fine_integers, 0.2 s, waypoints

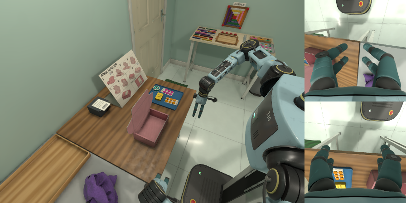R 335 -271 870, 0 0 -100, -9 100 0, 112, tips 18 -67 131, 19 66 131, -19 66 131, -19 -66 131. L 378 295 902, 0 -34 -94, 0 94 -34, 35, tips 19 26 131, 19 -25 131, -19 -26 131, -19 26 131. Base. Camera 336 464 1636, 29 -62 -72, -90 -43 0
33518,-27144,86995,-1364,31372,22,11170,1838,-6651,13122,1857,6627,13116,-1857,6638,13115,-1857,-6562,13115,37813,29505,90181,-51,30903,-5487,3505,1864,2592,13129,1857,-2533,13094,-1857,-2563,13107,-1857,2566,13082,0,0,0

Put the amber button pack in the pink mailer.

33566,-27152,86964,-1366,31380,32,11170,1842,-6645,13126,1857,6529,13139,-1857,6547,13140,-1857,-6655,13137,37860,29491,90163,-53,30911,-5484,3509,1865,2618,13115,1857,-2547,13169,-1857,-2558,13107,-1857,2625,13106,2727,-1117,-7
